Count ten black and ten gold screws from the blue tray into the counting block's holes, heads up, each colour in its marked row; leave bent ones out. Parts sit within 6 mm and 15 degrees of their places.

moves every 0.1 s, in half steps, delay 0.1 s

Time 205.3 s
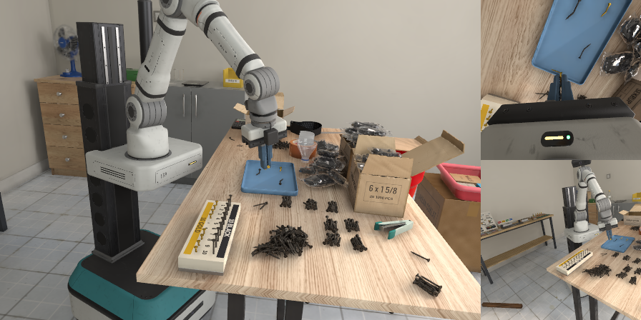C519 R519586474513598516587481545002e455478519

R441496400471484481500
R442494398471484481500
R439494399470484483500
R439494399470482483500
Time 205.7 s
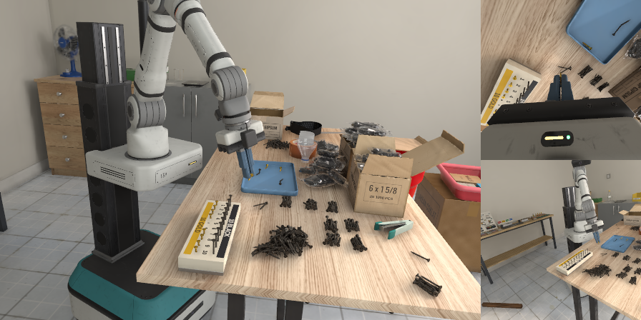C519 R507585453526597499578480559002e447476516

R441494400471482481500
R443494401473484482500
R448496405471484481500
R453496414471482481500
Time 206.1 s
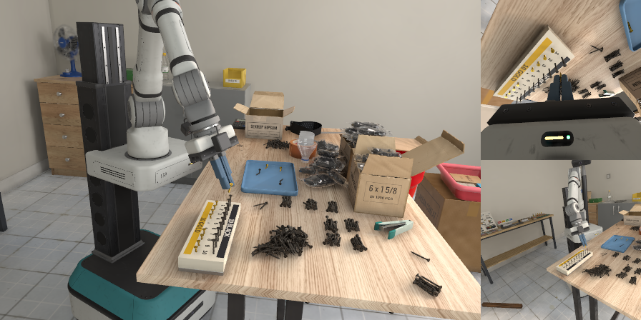C519 R495584432539591485568483572002e440477510

R461504429471482481500
R470514443471482481500
R480526461469482480500
R487534475471482481500
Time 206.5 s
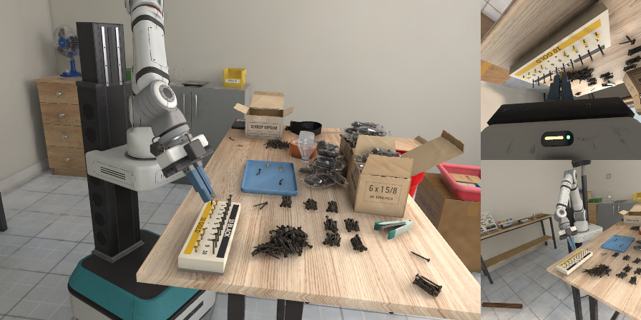C519 R487585417553581473556490582002e435480503

R494532484474486484500
R497522492481490489500
R499510497487494494500
R500504500495498498500
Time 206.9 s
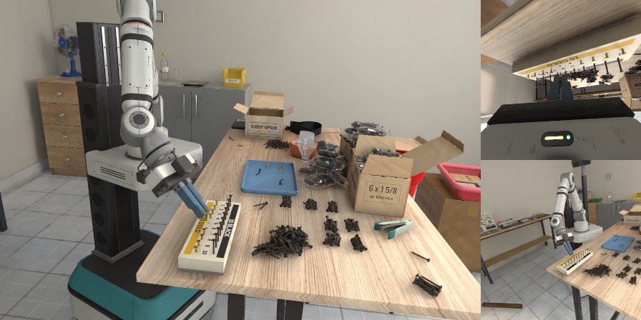C519 R485591414564569467547498588002e432484496

hold
hold
R502502501
R502504501502500501500
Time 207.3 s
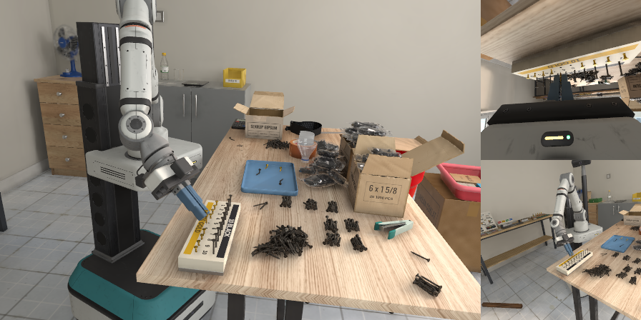C519 R485592414565568466546500589002e432485496

R502508501
R500512500
R500514500
R498514499
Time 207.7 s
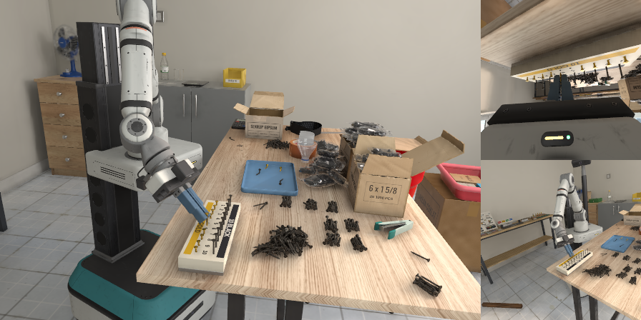C519 R485594414565568466546499589002e433485495

R500510500
R500508500
hold
R500502500
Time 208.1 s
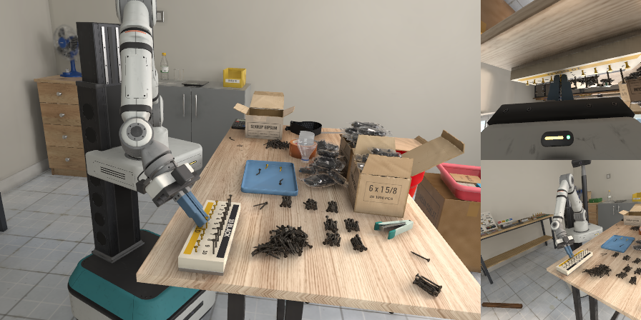C519 R485596414565568466546499589002e433486493

hold
hold
hold
R500500500500500500510
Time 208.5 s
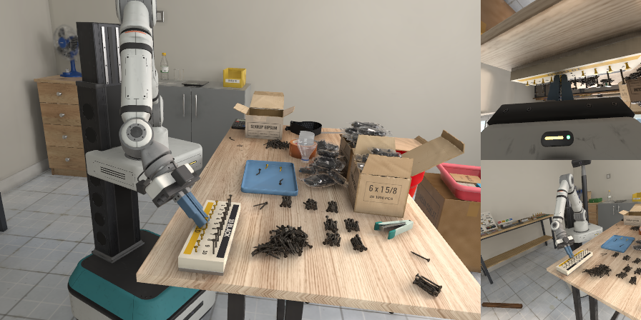C519 R485596414565568466546499589002e433487493

hold
hold
hold
hold
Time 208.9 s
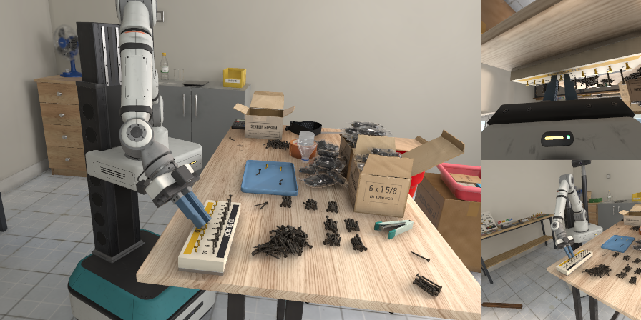C519 R485596414565568466546499589012e433487493

R494490504500498504500
R488476508502498510500
R482460516506496520500
R483452523511494531500
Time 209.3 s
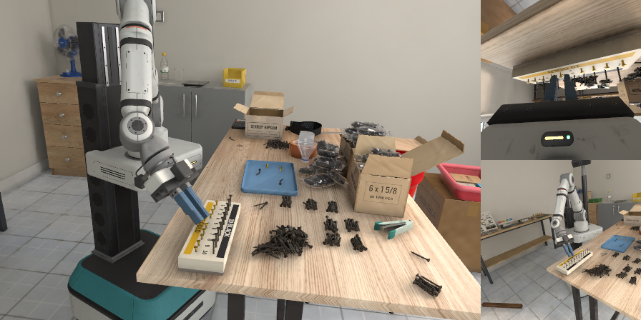C519 R483593415562571468546501589012e432485495

R493458532513494536500
R510474542512494538500
R530492552512494538500
R543502560512494538500
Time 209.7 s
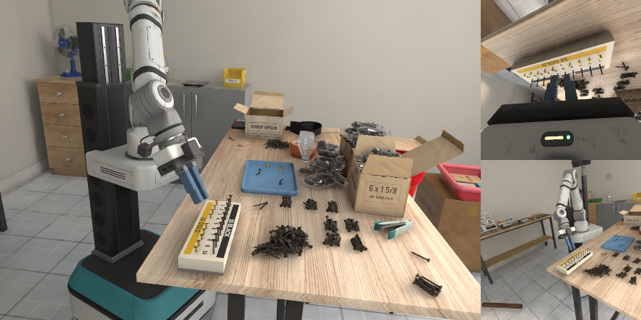C519 R483586422544587476541505591012e434479505

R554508567512494538500
R558510571512492538500
R560512572512492538500
R558510571510494537500
